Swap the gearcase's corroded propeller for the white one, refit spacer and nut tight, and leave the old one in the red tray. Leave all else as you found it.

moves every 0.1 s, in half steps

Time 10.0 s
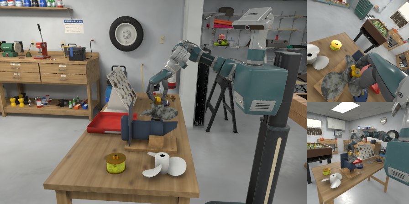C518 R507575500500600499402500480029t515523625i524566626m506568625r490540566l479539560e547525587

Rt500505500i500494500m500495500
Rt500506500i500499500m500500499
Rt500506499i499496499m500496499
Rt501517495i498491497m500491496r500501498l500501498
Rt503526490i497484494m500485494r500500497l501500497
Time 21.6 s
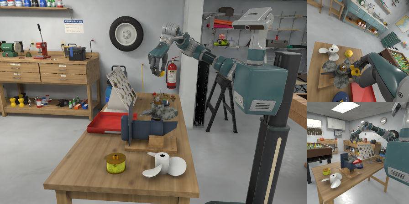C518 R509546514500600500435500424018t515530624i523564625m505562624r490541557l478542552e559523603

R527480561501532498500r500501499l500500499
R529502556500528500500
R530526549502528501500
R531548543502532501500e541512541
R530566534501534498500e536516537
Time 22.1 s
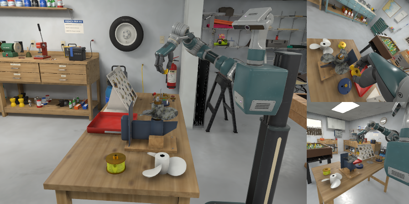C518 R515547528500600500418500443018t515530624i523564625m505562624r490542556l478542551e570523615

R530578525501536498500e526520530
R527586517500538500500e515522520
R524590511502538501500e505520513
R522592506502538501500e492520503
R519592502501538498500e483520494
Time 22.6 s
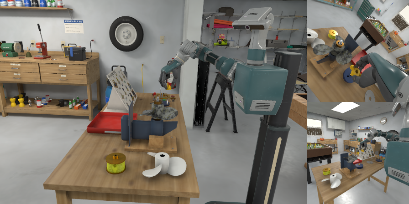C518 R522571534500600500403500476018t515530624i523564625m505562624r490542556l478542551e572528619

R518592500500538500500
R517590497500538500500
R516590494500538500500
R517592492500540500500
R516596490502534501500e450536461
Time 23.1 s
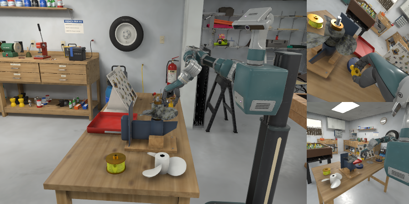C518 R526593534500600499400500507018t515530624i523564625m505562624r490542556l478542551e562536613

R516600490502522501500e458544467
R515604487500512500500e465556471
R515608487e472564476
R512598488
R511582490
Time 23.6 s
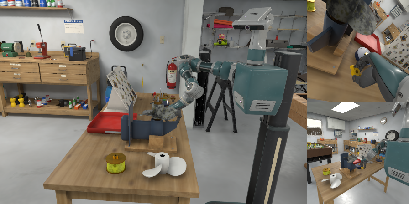C518 R530623531500600500402500522017t515530624i523564625m505562624r490542556l478542551e553550605

R509560491
R505540494
R502522496t501513496i499492498m500496498
Rt500501500i500499500m500499500
R503498499t500499500i500501500m500501500
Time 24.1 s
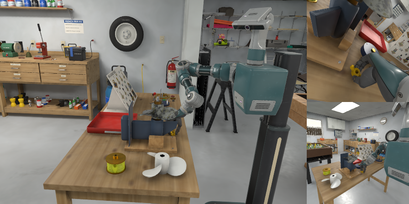C518 R530633530500600500402500522019t515529624i523564625m505562624r490542556l478542551e552558603

Rt500499500i500502500m500502500
Rt500499500i500502500m500503500
Rt500498500i500503500m500503500
Rt500496500i500504500m500504500
Ri500503500r500499502l500499501
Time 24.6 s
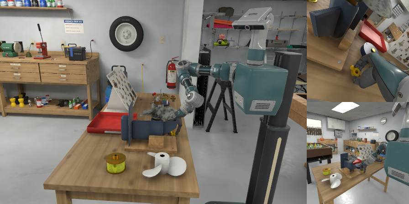C518 R531633530500600500402500522025t515527624i524568625m505565624r490542556l478542551e552558603

R501498498t500498500i500501500m501502501r500497503
R501484498t500495500i500504500m501506501r500499506l501498505e501486503
R501462498i500504500m501506501r500499504l501499504e502470505
R499434502r500500503l500500505
R496412505r500500502l500499504
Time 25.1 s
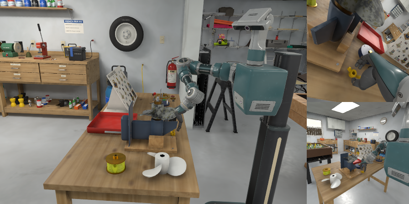C518 R530626531500600500402500522038t515520624i524573625m506573625r490540562l478540556e552552604

R492398507m500501500r500500502l501499504e522436524
R489392508t500499500i500501500m500502500r500500502e526432521
R489390506t500493500i500507500m500507500r500500502e527436522
R488392503501498498500t500488500i500512500m500512500r500500502e528442515
R483392499501490498500t501488500i500512500m500512500r500500502e531446519
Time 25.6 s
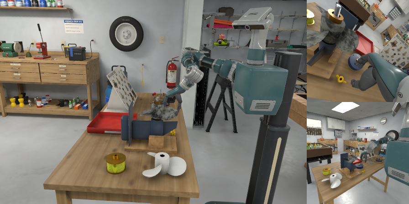C518 R527598533500600499402500522051t514514624i524580625m506580625r490540565l479539560e559536609

R481392493500478500500e535450519
R480392486500470500500m500503500
R477396478500468500500
R470406464500468500500
R466418451499468502500
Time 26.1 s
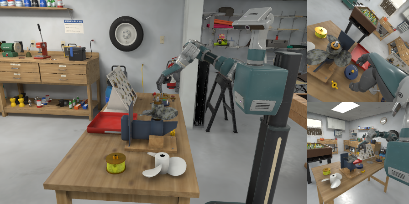C518 R521570529501600500400501497066t515507624i524587625m506587625r490540566l479539560e564525610

R464444435499470502500
R462470425500472500500e465486453
R462502416500470500500
R464526412499468502500
R471548420499470502500
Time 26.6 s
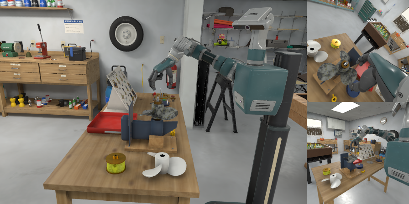C518 R512564511501600500404501472066t515506624i524587625m506587625r490540566l479539560e554523597

R478560434499472502500
R486560458499480502500
R496552480t500503500i500498500m500498500e487526494
R503544495t500509500i500492500m500493500e495518502
R504538497500498500500t500513500i500488500m500488500e496518503
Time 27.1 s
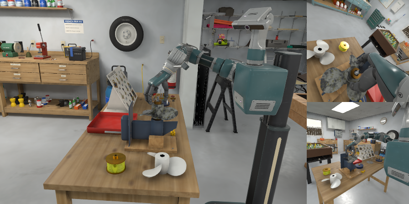C518 R507579500500600500410500456061t515509624i524585625m506585625r490540566l479539560e548530592

R503526499t500512500i500488500m500488500
R501510498500500500500t500501500i500501500m500500499
Rt500510499i499498500m500499499r500500498l500500499
Rt501522496i499492499m500493498r500500497l500500497
Rt502529493i499486498m500488497l501500497
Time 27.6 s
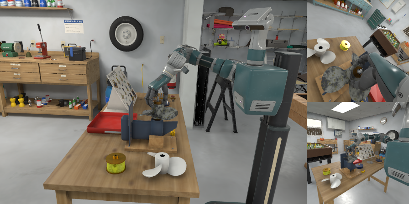C518 R507582500500600500411500455048t515516624i523579626m506579625r490540564l479539559e548532592

Rr500500497
Rt502530492i499483497m499485496r500500497l501501497
R501484498
R501464498r500500497
R502438496r500500497l500500498
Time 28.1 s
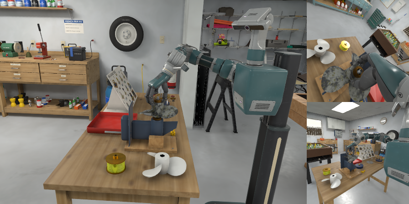C518 R507580500501600500411501455046t515516624i524578625m506578625r490540560l479540555e548531592

R502420496
R501408498t502531492m500486497r500501498l500500498e511458494
R501408498e511460494
R501418498e510466493
R498434499r499501499l500501499e508474493
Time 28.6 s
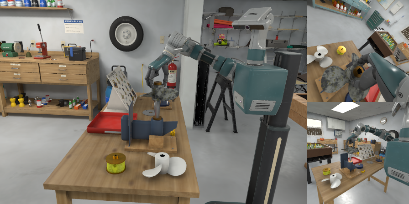C518 R506557500501600500411500455046t515517624i524577626m507578625r490541558l479540552e551522590

R482444511500504500500e508482497
R461450526500506500500e506490501
R439456542499508502500i498484497m499485496r500501499l500501499e504498506
R425464551499508502500e501504507
R419480560500508500500e497510505
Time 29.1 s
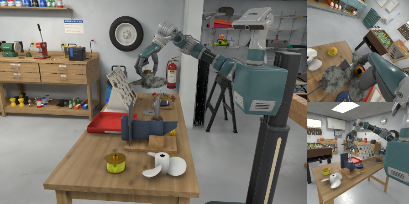C518 R492546510500600499408500461046t515517624i523578625m506578625r490542556l478542551e552519591

R418494561502508501500e496516505
R419508564502510501500e495522506
R422520563501510503500e493524506
R428536564499510502500e490530507
R434548562500508500500e492534507
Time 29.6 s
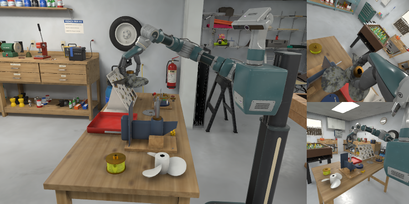C518 R471553528501600499405501469046t515517624i523578625m506578625r490542556l478542551e550525592

R439558560500508500500e490538507
R445564556501510503500e489540506
R453572553501510503500e491544509
R458576549500510500500e493542506
R463582547500510500500e495544506
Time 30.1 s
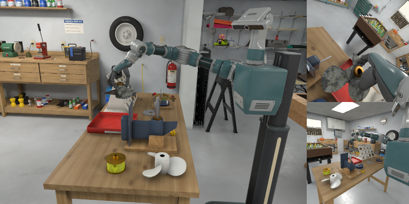C518 R457572543501600499403501477046t515517624i523578625m506578625r490542556l478542551e548535595

R466586544501508503500e495544506
R472588542501508503500e494544504
R474588541500510500500e494548499
R479592536500510500500e493548497
R482590534500508500500e494542495
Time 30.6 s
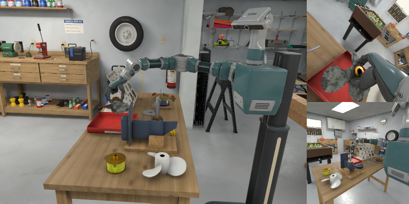C518 R450595553501600499401501484046t515517624i523578625m506578625r490542556l478542551e547547596

R487572527502506501500
R493550519502506501500
R498524508
R502506501
R504496497499500502500
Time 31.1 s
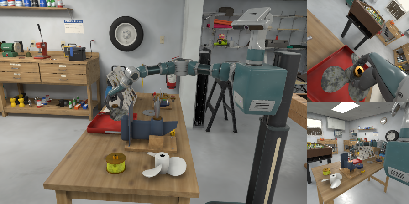C518 R447608558501600500401501488046t515517624i523578625m506578625r490542556l478542551e547553596

hold
hold
hold
hold
hold
R504492497
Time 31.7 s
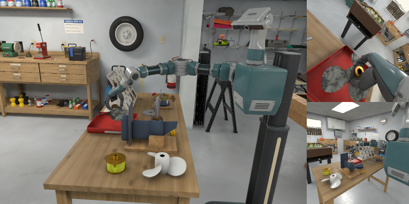C518 R447608558500600500401500488046t515517624i523578625m506578625r490542556l478542551e547553596

hold
hold
hold
R502510501
R503524504
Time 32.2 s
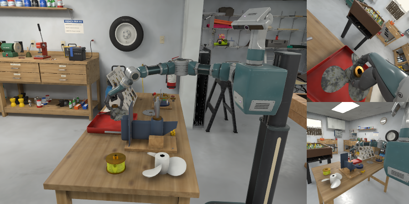C518 R447609558500600500401500488046t515517624i523578625m506578625r490542556l478542551e547553596

R504538502
R503538499
R504532497
R502522496t502523495i499488498m500489497r500501500
Rt501508499i500496499m500496499
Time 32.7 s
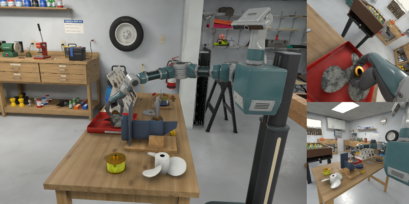C518 R447619558500600500401500488046t515516624i523578625m506578625r490542556l478542551e547558595

Rt500499500i500501500m500501500r500499500
Rt500499500i500501500m500501500r500499500
Rt500498500i500502500m500502500
Rt500498500i500502500m500502500
Rt500497500i500504500m500504500
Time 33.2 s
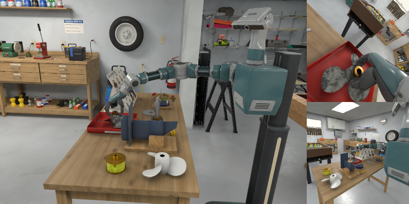C518 R447618558500600500401500488052t516513625i524580625m506580625r490542556l478542551e547558595

Rt500497500i500502500m500502500l500500501
R503500499i499500500m499500500r500498503l500499501
Rt499500500i500499500m500499500r500499506l500498505
R502500501t500501500m500499500r500499505l500499503
Rl501499506
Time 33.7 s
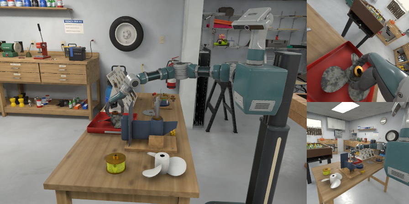C518 R447619559500600500401500488056t515511625i523582626m506582625r490540561l478540554e547559595

R503500499t500501500r500500502
Rr500500502l501499504
Rr500500502l500500502
R504486497t500494500i500506500m500506500r500500502
R504466497t500493500m500507500r500500502l500500501
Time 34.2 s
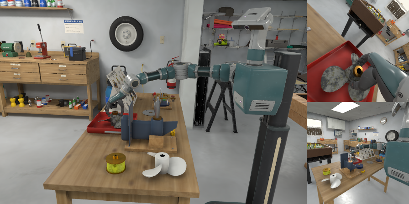C518 R447619559500600500401500488055t515512625i524582626m506582625r490540564l479539559e547558595

R506444492t500494500i500506500r500500502e501468503
R516430481500502500500
R525418465503504499500i500501500
R533414447503506499500
R539414434500508500500
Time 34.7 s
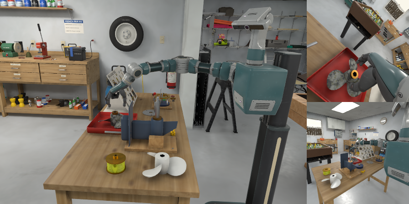C518 R451600552500600500400500490068t515505625i524588626m506588625r490540566l479539560e548548597

R545422426500508500500
R550430422500508500500e495456482
R550436417501508498500e494456475
R551442414501506498500e492460470
R553450410500506500500e488466464
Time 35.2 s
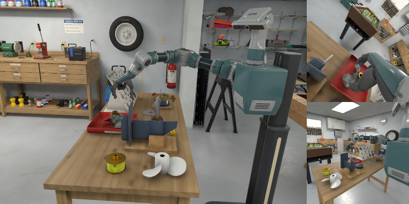C518 R464582532500600500400500498068t515505625i524588626m506588625r490540566l479539560e547537592

R556458407500508500500e488468459
R557464405501508498500e485472451
R558472404501506498500e484474444
R557480401500506500500e484476440
R558490399500508500500e485480433
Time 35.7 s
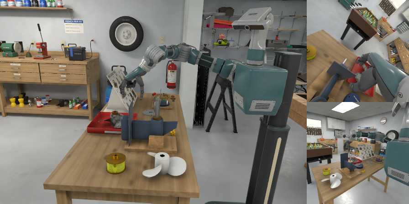C518 R478573507500600500400500504068t515505625i524588626m506588625r490540566l479539560e543529579

R558498399500508500500e485486429
R557510401500506500500e486492425
R556520403500506500500
R556532405501508498500
R555540406501508498500
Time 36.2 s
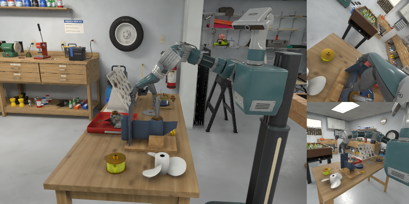C518 R491576484500600500401500511068t515505625i524588626m506588625r490540566l479539560e540527559

R550550411500506500500
R548560416500506500500e490550422
R545568422500508500500e490574422
R544576425500508500500e496578423
R541582431499508502500e503572431
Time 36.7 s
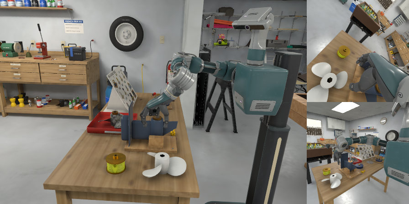C518 R505594460501600501402500518068t515505625i524588626m506588625r490540566l479539560e538540538

R538584438499506502500e508576435
R530576450500506500500e510574445
R521560464
R514536480e508548477
R508514493497502501500
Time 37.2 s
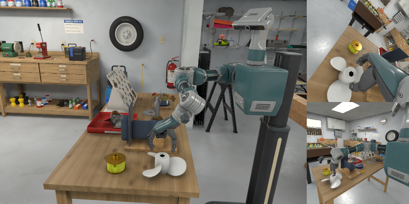C518 R511611447500600501402500522068t515505625i524588626m506588625r490540566l479539560e541557525

R503504499
R501500503500500500500
hold
R502498501
hold
R502508501t500502500m500499500
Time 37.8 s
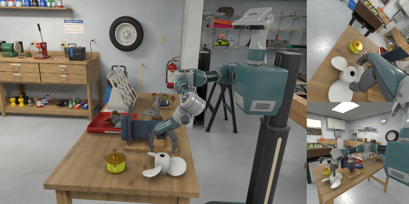C518 R512612447500600500403500523068t515505625i524588626m506588625r490540566l479539560e541558525

R499528502499500502500t500507500i500497500m500497500r500500499l500500499
R497540501t500504500i500496500m500495500r499500500l501500500e503532504
R499538502t500508500i500491500m500490500r500500501e504540500
R502528501t500511500i500489500m500488500r500500501e504534500
Ri500489500m500488500e503518499
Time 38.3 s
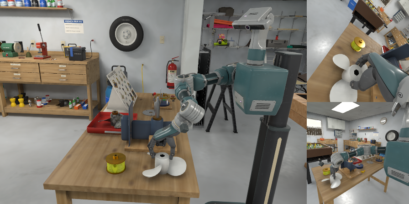C518 R511619447500600500403500523055t515512625i524582626m506581625r490540566l479539560e542565525

Rt500498500i500495500m500495500
Rt500505499m500497499r500500499
Rt501518497i499493498m500492497r500500497l500500498
Rt502530493i499488497m500488495l500500497
Rt502531493i499487498m499486496r500500497
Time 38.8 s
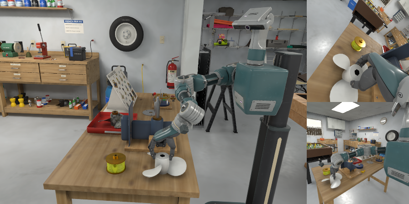C518 R511620447500600500403500523047t515514624i524577625m506577625r490540565l479539559e542566525

R502490501t502532492i499484497m499484495r500500497l501500497
R502472501r500500497
R500448504500502500500r500500497l501501498
R499428511500506500500t503531492r500500497l500500498
R500408520500508500500e490438511
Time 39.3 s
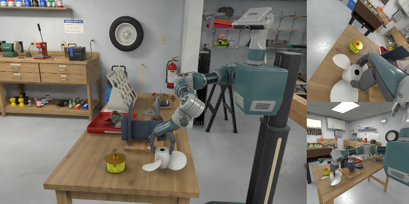C518 R511614448500600500403500524046t515515624i524577625m506577625r490540560l479540555e541562525

R500394524500510500500r500501497l500500498
R498388528500512500500
R499392530500512500500e503380517
R499392535500512500500r499501499l500501499e511354523
R499388539500512500500e519370525
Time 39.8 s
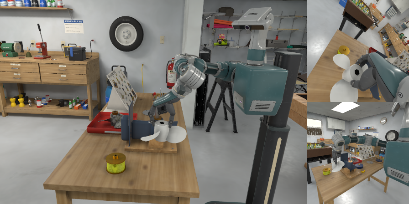C518 R510587454500600500406500533046t515515624i524577625m506577625r491541557l479540553e541536530

R502394543500512500500e520404527
R500398548500512500500r500501499l500501499e525408532
R500404557500512500500e523422540
R499410568500512500500e527424550
R500426581500512500500e521440563
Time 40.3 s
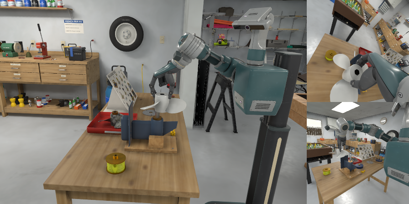C518 R510561467500600499410500543046t515515624i524577625m506576625r490542556l478541551e547512540

R498444594502512501500e521450574
R495470601501512498500e519462582
R491492604500512500500e515480586
R491504591500510500500e507498576
R493510567502508501500e502506556
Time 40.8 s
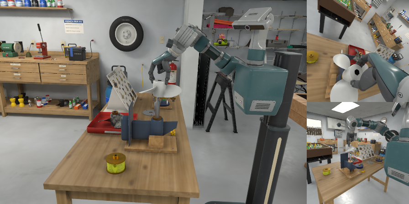C518 R508553495500600499416500554046t515515624i524577625m506577625r490542556l478541551e551505562

R496508538e501506531
R500502513e499504513
Re499502502
R504496497
hold
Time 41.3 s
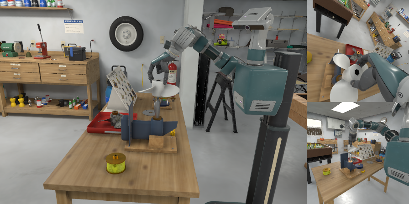C518 R507554500499600500417500555046t515515624i524577625m506577625r490542556l478541551e551505566

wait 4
R502496496
hold
hold
hold
R504508497
R502520496499500497500
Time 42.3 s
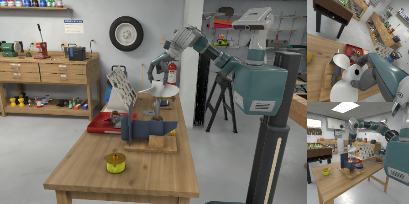C518 R507555500499600500417499555046t515515624i524577625m506577625r490542556l478541551e551506566

R502530496
R501532498
R503534499
R504536500
R503544499e491516500
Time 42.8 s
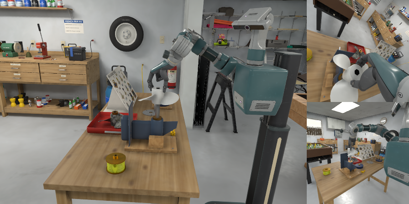C518 R507564500501600500417501555046t515515624i524577625m506577625r490542556l478541551e548510566

R504556497e487520499
R504564497e484526497
R504564497e484530497
R504550497e488524497
R504530495
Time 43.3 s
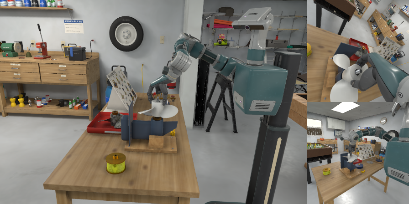C518 R507579500501600500417501555046t515516624i524577625m506577625r490542556l478541551e545516566

R504512495
R502504496
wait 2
R502502496t501516498i499492499m500492499r500501500
Rt501500500i500500501m500499500r500500499
Rt500499500i500501500m500501500r500499500
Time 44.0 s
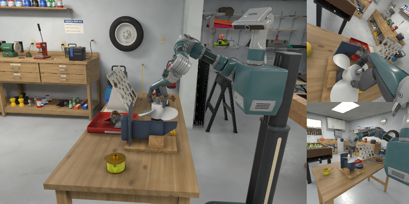C518 R507582500500600500417500555047t515515624i524577625m506577625r490542556l478541551e545517566

Rt500499500i500502500m500502500r500499500
Rt500499500m500502500
Rt500498500i500502500m500502500r500501500
R504490497t501493500i500506500m500507500r500500502l500499501
R503474499t501491500i500510500m500513500r500499503l501497503
R502452501t500493500i500507500m500510500r500499507l501498505
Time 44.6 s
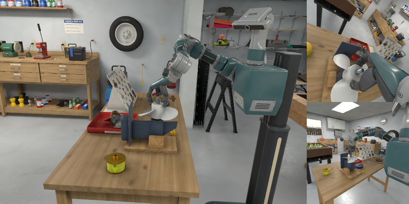C518 R507580500501600500416501555062t515508624i524585626m506585625r490541558l478540552e545516566

R502434501500498500500t500497500m500504500r500499506l500499503
R495430506500494500500m500499500l500500502
R482440520500490500500r500500502l500500502
R468462536500486500500r500500502e515490540
R451482548499484502500r500500502e511502547
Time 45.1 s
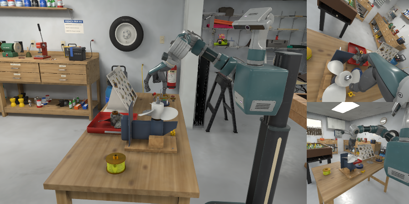C518 R503565504501600500413501549069t515505624i524588626m506589625r490540564l478539557e549511571

R439502555499482502500r500500502l500500502e505518551
R431520558500478500500
R428534559500476500500t500505500i500496500m500494500l501500502
R431544558499478502500t500511500i500490500m500489500
R434550557499478502500t500504500i500499500m500498500
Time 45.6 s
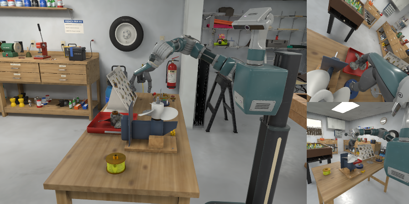C518 R485571520501600499405501532060t515509625i524584626m506584625r490540566l479539559e549519585

R434552557501478503500t501513499i499494499m500495499r500500498l500500499e498544537
R435554558501478503500t500502500i500497500m500497500r499500500l500500501e500542533
R436556556499478502500t500503500l500500501e500542529
R438558557500476500500t500504500i500497500m500497500r500500501l500500501e499550526
R440558558499476502500t501516497i499492499m500493498r500500497l500500498e498552523
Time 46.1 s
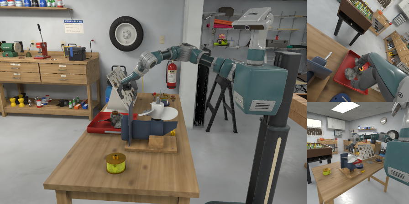C518 R467586536501600500401501511047t515516624i524578626m506578625r490540566l479539560e549531594

R442558559499478502500t500503500i500497500m500498500r501500500l500500499e495550515
R443558560499478502500t499495500i500501500m500501500
R445558561499478502500m500503501r500500502l500500501
R449556562499478502500
R457548555499480502500
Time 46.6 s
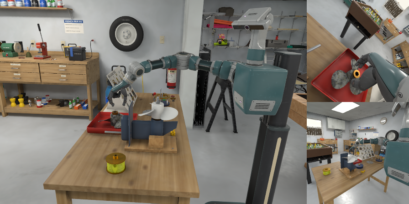C518 R453600551501600499400501492045t515517624i523577625m506577625r490540566l478539559e548544596

R470534541501486503500
R483520523501492503500
R494506508
R500500500500498500500
hold
